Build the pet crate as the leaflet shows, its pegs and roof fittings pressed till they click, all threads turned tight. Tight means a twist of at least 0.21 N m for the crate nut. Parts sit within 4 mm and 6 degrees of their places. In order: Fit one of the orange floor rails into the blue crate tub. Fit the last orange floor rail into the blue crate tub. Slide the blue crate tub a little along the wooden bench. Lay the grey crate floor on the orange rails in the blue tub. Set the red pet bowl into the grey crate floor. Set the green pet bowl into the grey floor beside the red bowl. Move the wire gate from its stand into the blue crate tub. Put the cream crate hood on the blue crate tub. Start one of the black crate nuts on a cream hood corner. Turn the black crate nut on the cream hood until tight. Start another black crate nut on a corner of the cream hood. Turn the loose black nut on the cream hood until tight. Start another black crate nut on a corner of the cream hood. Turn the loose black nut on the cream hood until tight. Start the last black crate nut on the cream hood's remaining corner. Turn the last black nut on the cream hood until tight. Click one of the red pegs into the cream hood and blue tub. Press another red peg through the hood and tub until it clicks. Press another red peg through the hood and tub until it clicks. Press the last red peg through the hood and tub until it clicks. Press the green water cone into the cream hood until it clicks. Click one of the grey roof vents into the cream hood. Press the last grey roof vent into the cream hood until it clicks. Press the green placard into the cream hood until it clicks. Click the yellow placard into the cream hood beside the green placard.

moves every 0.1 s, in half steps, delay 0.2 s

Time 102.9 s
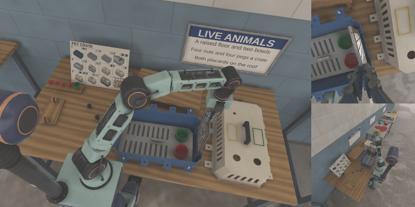C554 R575706385499600500599501487005e491634362

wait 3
R500498498
hold
hold
R500520500
R500546502
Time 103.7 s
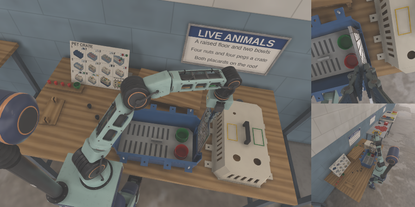C554 R575705384499600501599501487005e491634362

R498566502
R498572502
R500574502
R500572502
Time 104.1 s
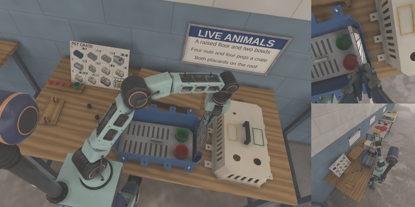C554 R575717384499600500599501487005e491635364

R498556500e504510513
R498538500e502508512
R500526500e503506508
R500522498e503506504
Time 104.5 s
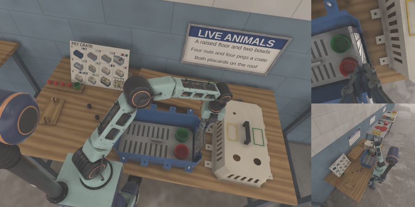C554 R575731385499600500599501487005e493638367

R500514500
hold
hold
R498502502502500500524
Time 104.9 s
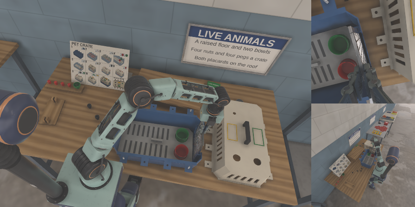C554 R575735384499600500599501487005e494639367

hold
R500502498
hold
hold
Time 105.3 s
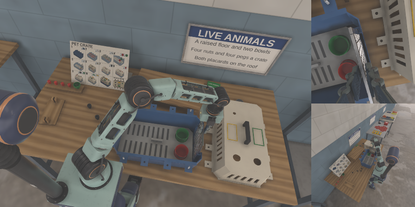C554 R575735385499600501599501487026e493638367

hold
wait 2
R500476500
R502452502500500500503
R504450509
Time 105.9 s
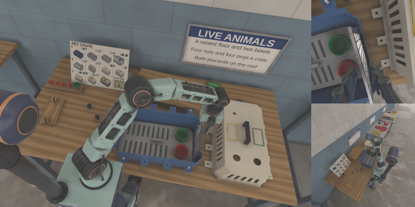C554 R575735385499600501599501487030e493638367

R507464517500502500500
R505482515
R503494506
hold
